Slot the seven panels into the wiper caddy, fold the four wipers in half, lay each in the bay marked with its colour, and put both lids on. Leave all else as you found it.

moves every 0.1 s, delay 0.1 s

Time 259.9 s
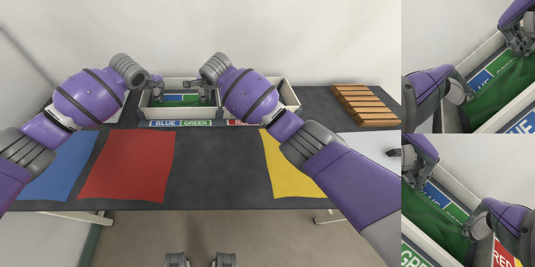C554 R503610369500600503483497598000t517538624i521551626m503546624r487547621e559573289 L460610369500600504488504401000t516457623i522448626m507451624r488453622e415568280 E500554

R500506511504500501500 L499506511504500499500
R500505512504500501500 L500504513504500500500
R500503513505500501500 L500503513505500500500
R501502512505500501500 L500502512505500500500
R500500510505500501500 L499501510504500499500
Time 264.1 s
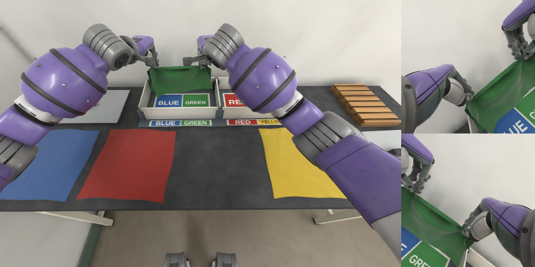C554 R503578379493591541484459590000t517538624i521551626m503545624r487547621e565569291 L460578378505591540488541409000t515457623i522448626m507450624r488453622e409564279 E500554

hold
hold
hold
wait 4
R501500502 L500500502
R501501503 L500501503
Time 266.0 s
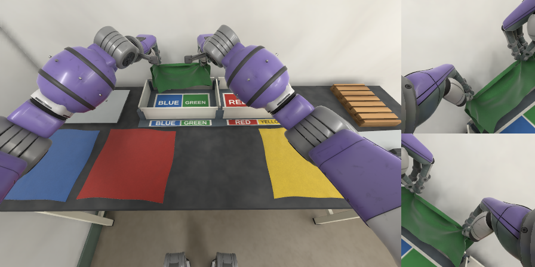C554 R503581388493590543484457589000t517538624i521552626m503545624r487547621e560567293 L460581387505590543489543411000t515457623i522448626m507450624r488453622e415563283 E500554

R500502511503500500500 L500503511
R500504507 L500504507502500500500
R500507501500500500500 L500507502500500500500
R500509496498500500500 L499510497498500501500
R500511494497500500500 L500511494497500501500
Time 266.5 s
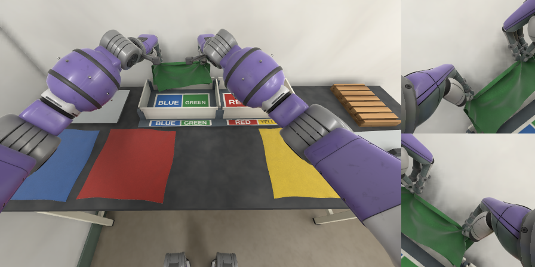C554 R502583393492589546485453587000t517538624i521552626m503545624r487547621e558566293 L460583392506589546489547412000t515457623i522448626m507450624r488453622e417564284 E500554

R500512494497500499500 L500512494497500500500
R500513495497500499500 L500513495498500500500
R500513496 L500513496498500501500
R500511497498500500500 L500511497
R500508498 L500509498499500500500
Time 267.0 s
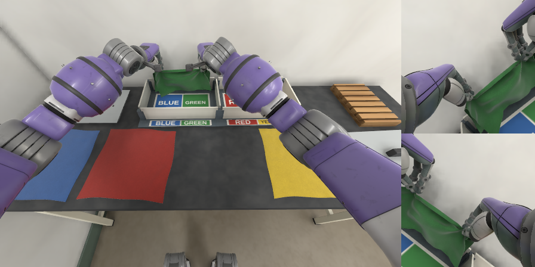C554 R503589391493591542484458589000t517538624i521552626m503545624r487547621e558569292 L460589390506591542488542410000t515457623i522448626m507450624r488453622e417566283 E500554

R500506499 L499506499499500500500
R500505499 L499504499
hold
hold
L500500500
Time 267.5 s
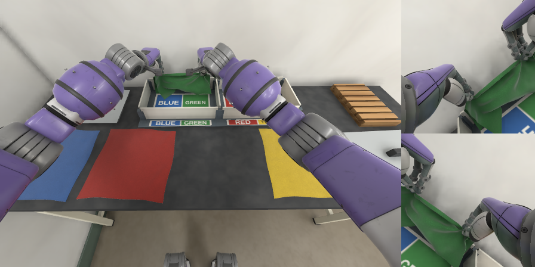C554 R502592390493591540484459590000t517538624i521552626m503545624r487547621e558570291 L460592389505591541488541410000t515457623i522448626m507450624r488453622e417567282 E500554

hold
L500500500
R500498501 L500498501
R500495502 L500495502501500500500
R500491503502500500500 L500491503502500500500
R500489504503500500500e502494503 L500489504503500499500
R500486505503500501500 L500486505503500499500
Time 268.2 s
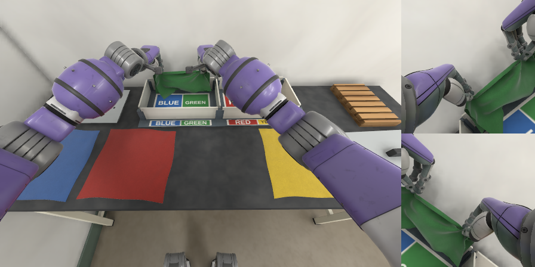C554 R502590391493591541484458589000t517538624i521552626m503545624r487547621e558569292 L460590390505591542488542410000t515457623i522448626m507450624r488453622e417567283 E500554

R500485506503500501500 L500485506503499500500
R500484505503500501500 L500484505503499500500e499493504
R500484504503500500500 L500484504503500500500
R500485502 L500485502
R500486501501500500500 L500487501
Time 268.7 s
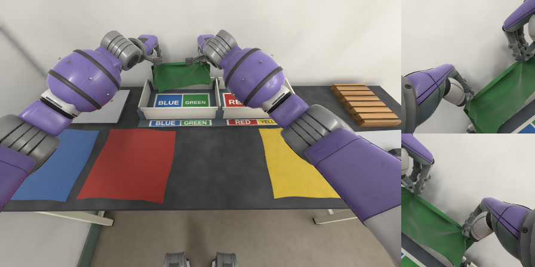C554 R502583393492588546485453587000t517538624i521552626m503545624r487547621e558566293 L460582392506588547489547412000t515457623i522448626m507450624r488453622e417564284 E500554

R500489500 L500489500
R500493500 L500493500
L500496500
hold
R500500500
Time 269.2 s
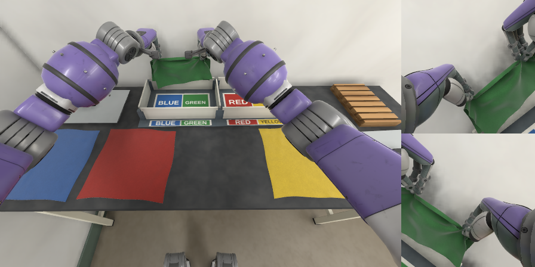C554 R502578394492588547485452587000t517538624i521552626m503545624r487547621e558564294 L460578393506588547489547413000t515457623i522448626m507450624r488453622e417562285 E500554

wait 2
R500501500 L500501500
R500502500 L500503500
R500505500 L500505500
R500506499 L500506499501500500500
R500508499 L500507499
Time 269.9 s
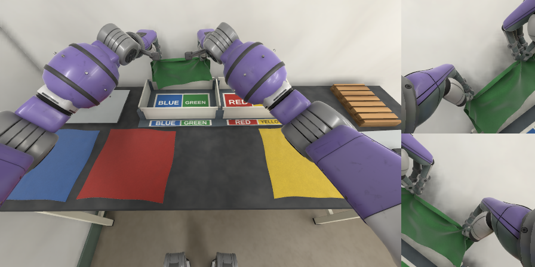C554 R502579394492588547485453587000t517538624i521552626m503545624r487547621e558565294 L460579393506588547489548413000t515457623i522448626m507450624r488453622e417562285 E500554

R500508498 L500508498
R500507496 L500507497
R500505494 L500506494
R500504492 L499504492
R500504491 L500504491499500500500
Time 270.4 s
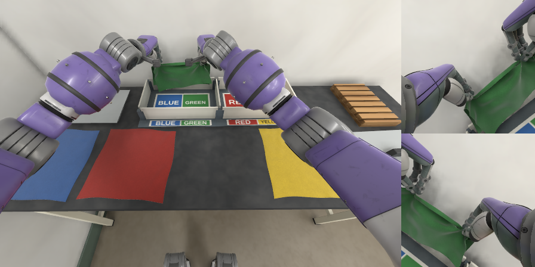C554 R502582392492588547485452587000t517538624i521552626m503545624r487547621e559567293 L460582391506588548489548413000t515457623i522448626m507450624r488453622e416565283 E500554

R501503491499500500500 L500503491
R501503491 L500504490
R500503491499500500500 L500503490499500500500
R500504491 L500503491
R500505494499500500500 L500505495499500500500
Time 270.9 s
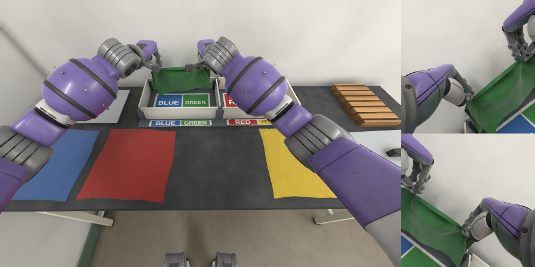C554 R502584387492588546485453587000t517538624i521552626m503545624r487547621e561570291 L460584386506588547489547412000t515457623i522448626m507450624r488453622e414567280 E500554

R500507497 L500507498499500500500
R500508501498500500500 L500509501499500500500
R500509503 L500509502499500500500
R500509505 L500509504499500501500
R500508505499500500500e498497502 L500508506499500501500
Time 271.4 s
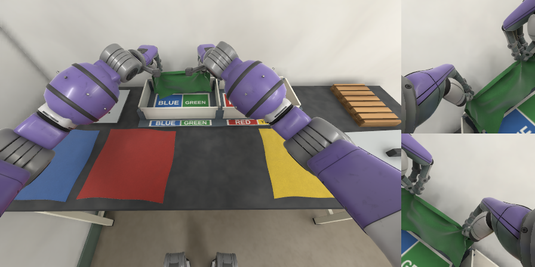C554 R502588386492589544485455588000t517538624i521552626m503545624r487547621e561572290 L460588385506589545489545412000t515457623i522448626m507450624r488453622e414568279 E500554

R500507506e497496503 L500507507
R500506507e496496503 L500506507499500500500
R500507505499500499500 L500506505
R500505503498500499500 L500506502498500500500
R500506498497500499500 L500507498497500500500
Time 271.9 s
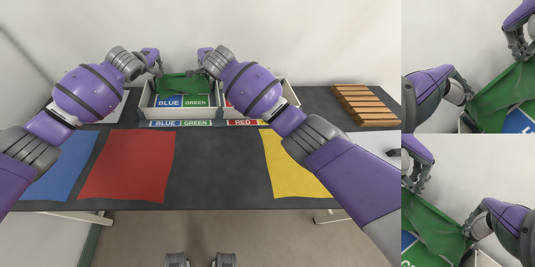C554 R502592389493590542485457589000t517538624i521552626m503545624r487547621e560570291 L460592388505590543489544411000t515457623i522448626m507450624r488453622e416568281 E500554

R500506495497500500500 L500506495497500500500
R500506493497500500500 L500506493497500501500
R500505493496500499500 L500505493496500501500
R500504494 L500504494
R500504495497500500500 L500503495497500500500
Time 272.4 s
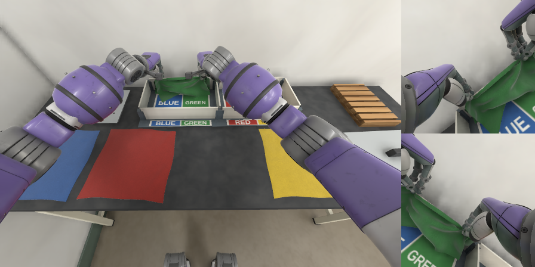C554 R502595386494593537484463591000t517538624i521552626m503545624r487547621e560571291 L460595385505592538489538408000t515457623i522448626m507450624r488453622e416568281 E500554

R500503496 L500503496
R500502497 L500501498
L500502498499500500500
hold
hold
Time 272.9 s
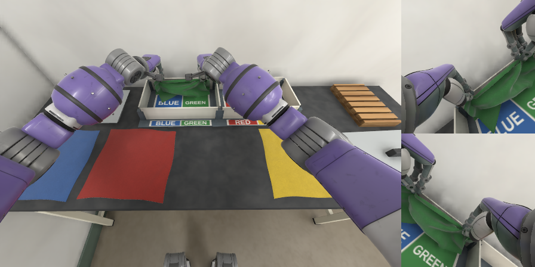C554 R502596385493593535484464592000t517538624i521552626m503545624r487547621e560571290 L460596384505593535489536407000t515457623i522448626m507450624r488453622e415569280 E500554

hold
R500496500499500499500 L500496500
R500492500 L500492500499500500500
R500486499498500500500 L500487499
R500482498498500500500 L500482498498500501500e496488505
R501476498498500499500 L500476498497500501500
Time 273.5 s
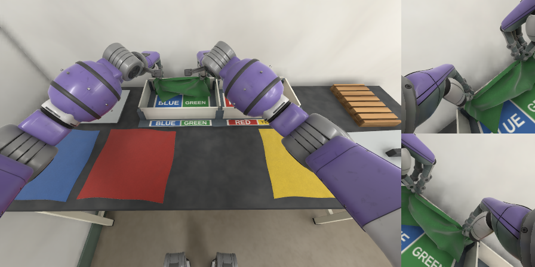C554 R502592384494594533484466593000t517538624i521552626m503545624r487547621e560570291 L460592383505594534489535407000t515457623i522448626m507450624r488453622e415567281 E500554

R500473497497500499500 L499471498497500501500
R500468497496500499500 L500469497497501501500
R500468496496500499500 L500468496496501501500
R501471495496500499500 L501471495496500500500
R502472493496500500500e503484507 L502472493496500500500
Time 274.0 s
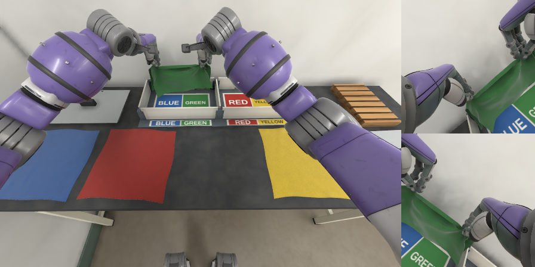C554 R503578383496596528483472594000t517538624i521552626m503545624r487547621e560563295 L460578382504596529487529405000t515457623i522448626m507450625r488453622e414559285 E500554

R502476489496500500500 L502477489496500501500
R504481485496500499500 L503481485496500501500
R505486481496500499500 L504486481495500501500
R506491478496500499500 L505490479495500501500
R507494475495500499500 L507494475495500501500e493495497
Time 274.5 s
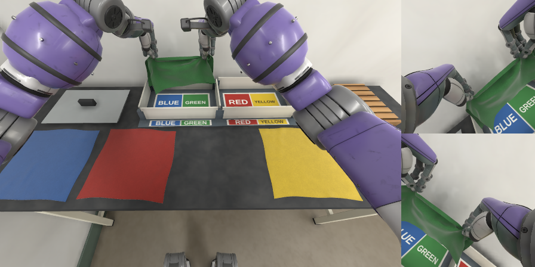C554 R504567375496598521483478596000t517538624i521552626m503545624r487547621e562558297 L462567374502598522487522403000t515457623i522448626m507450625r488453622e413554286 E500554

R508497473495500499500 L508497472496500500500e492497496
R508499470495500499500 L508499470495500500500
R508500469495500499500 L508500470495500501500
R508500470495500499500 L508500470495500501500
R509501470495500499500 L509501469495500501500
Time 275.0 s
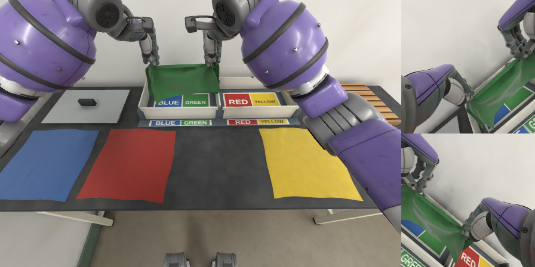C554 R508566360498599514483486598000t517538624i521552626m503545624r487547621e568560295 L466566359501599514487515402000t515457623i522448626m507450625r488453622e409553284 E500554

R509501470495500499500e513502495 L509501469494500501500
R510501470495500499500 L509501470495500501500
R511502471495500499500 L511502472495500500500
R512503472495500499500 L512503472495500500500
R513504473495500499500e519497493 L514504472495500501500
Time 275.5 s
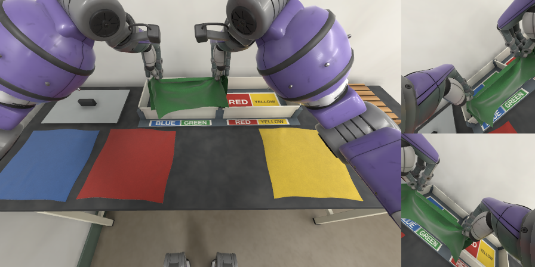C554 R513567344499600506483494598000t517538624i521552626m503545624r487547621e574562292 L471567343501600506487506401000t515456623i522448626m507450625r488453622e408554283 E500554

R515505473495500499500e528489493 L515505472495500501500
R516506474495500499500e532484492 L516506474496500501500
R517507474495500499500e532484490 L517507474496500501500e507501505
R517506474496500499500e532482488 L517507475496500500500e504493505
R518507474495500500500e529487486 L518507474495500500500e502487507
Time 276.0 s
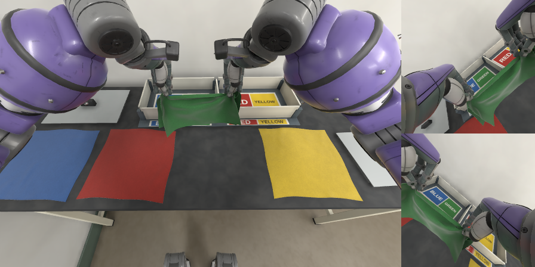C554 R521570330501600499483501599000t517538624i521552626m503545624r487547621e587558288 L479570329499600499487499401000t515456623i522448626m507450625r488453622e412555285 E500554

R518507474495500500500e524494485 L517507474495500501500e502483508
R517508474495500499500e523494484 L517507474496501501500e504481509
R517508474496500499500e524490483 L518507474496501500500e505480509
R517507475496500499500e523492482 L517507474495500500500e507481510
R515510476495500499500e518498483 L515510476495500501500e508485510
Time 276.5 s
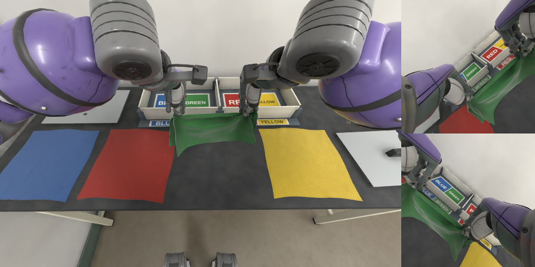C554 R530573318502600492483508598000t517538624i521552626m503545624r487547621e600553280 L488573317499600493487493401000t515456623i522448626m507450625r488453622e413547289 E500554

R513513478494500499500 L512513477494500501500e507488507
R508518479492500499500 L508518479492500501500e504494504
R504522482491500499500 L504522482491500501500e502502501
R501525486492500498500 L501525486492500501500
R501526490493500498500 L500527490493500501500
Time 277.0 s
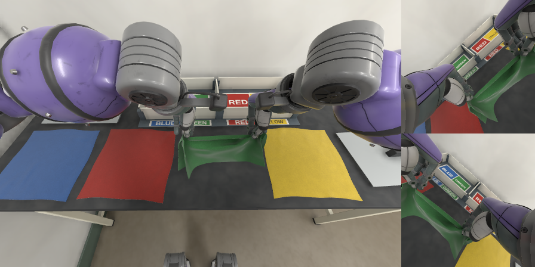C554 R535582305503598480483521596000t517538624i521552626m503545624r487547621e607554273 L493582304497598480488480403000t515456623i522448626m507450625r488453622e417543292 E500554

R500524495495500499500 L500524496495500500500
R500521500 L500521499497500500500
R500515502499500500500 L500514501
R501510501 L500510501499500500500
R501505500 L499506501
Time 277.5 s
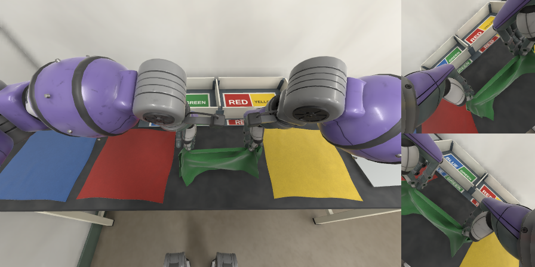C554 R535593303505596474484527595000t517538624i521552626m503545624r487547621e607559270 L493593302497597474488474404000t515456623i522448626m507450625r488453622e416549290 E500554

R500502500
hold
hold
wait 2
R501500502 L500500502
R501501504 L500501504501500500500
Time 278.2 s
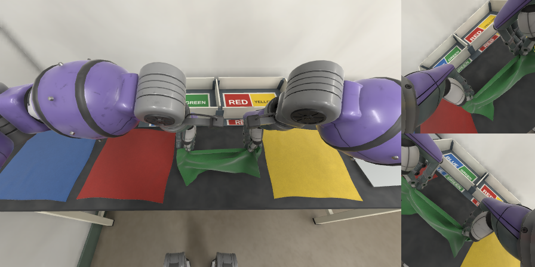C554 R535594304505596474483527595000t517538624i521552626m503545624r487547621e607559270 L493594303497596473488473404000t515456623i522448626m507450625r488453622e416550290 E500554

R500502506501500500500 L500501506502500500500
R500502508502500500500 L500502508502500500500
R500503511503500500500 L500503511503500500500
R501503514503500501500 L500504513503500500500
R501504515504499501500 L499504515503500500500
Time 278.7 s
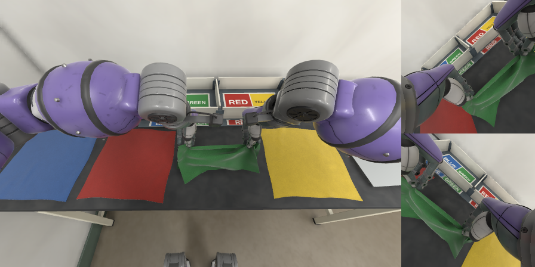C554 R535595308505597477483524596000t517538624i521552626m503545624r487547621e606560270 L493595307497597477488477403000t515456623i522448626m507450625r488453622e416550290 E500554

R500504516504500501500 L499504516504500500500
R500505515504500500500 L499504515504500499500
R500506515504500501500 L500505514504500499500e499498500
R500506514504500501500 L500506514504500500500
R501507514504500501500 L500507514504500500500
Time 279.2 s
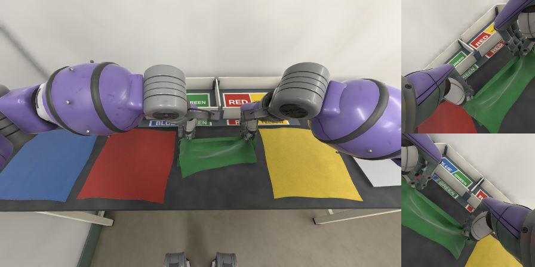C554 R535597316503599483483517597000t517538624i521552626m503545624r487547621e606561270 L493597315498599483488483402000t515456623i522448626m507450625r488453622e416551289 E500554

R500507513504500500500 L500508513504501499500
R500509513504500500500 L499508513504500499500
R500509512504500501500 L499509513504500500500
R501510512504500501500 L500510512504500500500
R501511512504500501500 L500511512504500499500
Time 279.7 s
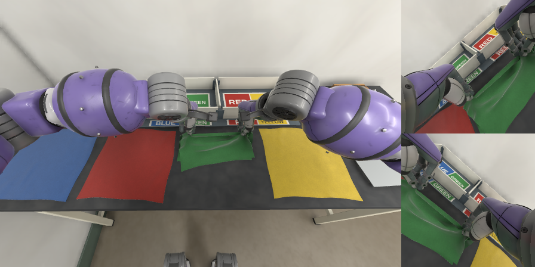C554 R535601323502599490483511598000t517538624i521552626m503545624r487547621e605563270 L493601322498599490487490401000t515456623i522448626m507450625r488453622e416552289 E500554

R500511512504500501500 L500511512504500499500
R500511511503500500500 L499511512504500500500
R500511511503500500500 L500512510503500500500
R500512511503500501500e499502499 L500512510503500499500
R500513510503500501500 L500513510503500499500
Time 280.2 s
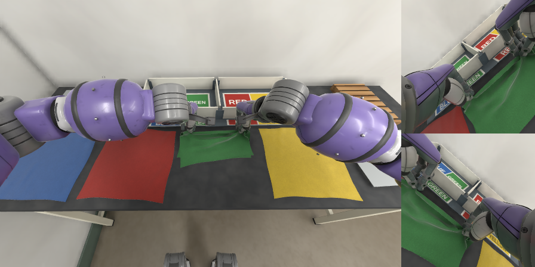C554 R535607329501600495482505598000t517538624i521552626m503545624r487547621e604565269 L493607328499600496487496401000t515456623i522448626m507450625r488453622e416555288 E500554

R500513509503500500500 L499513509503500500500
R500514508503500500500 L499513508502500500500
R500511507 L500510507502500500500
R501508506 L500509506502500500500
R501506504501500500500 L500507504
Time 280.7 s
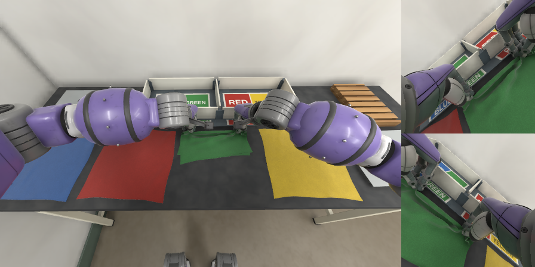C554 R535614334500600499482501598000t517538624i521552626m503545624r487547621e603568268 L493613333499600500487500401000t515456623i522448626m507450625r488453622e417558287 E500554

R500505503 L500505502
hold
L499501501
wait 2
L500500500
hold
Lt503478489i497516492m498506496r500497500
